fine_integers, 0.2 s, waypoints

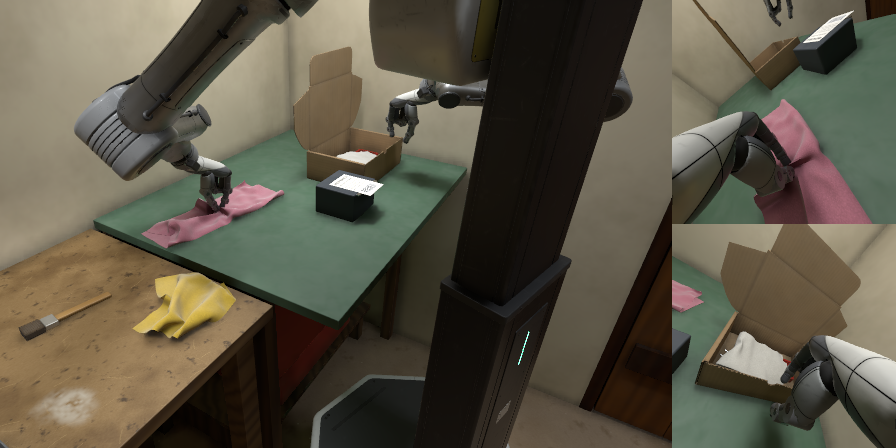R 395 -311 942, 9 0 -100, 100 -2 9, 19, tips 14 26 134, 16 76 135, 7 47 80, -11 43 72. L 553 178 821, 0 0 -100, -17 99 0, 0, tips 17 -43 132, 19 -59 134, 7 -48 70, -11 -46 63. Base. Camera -368 649 1350, 63 -60 -50, -68 -73 3
39492,-31051,94225,22041,21508,964,1909,1449,2578,13415,1650,7555,13547,663,4659,7971,-1083,4340,7159,55347,17808,82111,-2696,31291,-40,0,1743,-4289,13249,1855,-5911,13357,702,-4816,6980,-1092,-4577,6257,0,0,0

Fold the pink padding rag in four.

39505,-31068,94215,22042,21508,965,1934,1460,2543,13387,1632,7581,13514,652,4677,8001,-1085,4340,7168,55349,17809,82115,-2691,31291,-38,4496,1143,-489,13349,1655,-9511,13557,702,-4716,7880,-1096,-4351,6971,2,0,-5
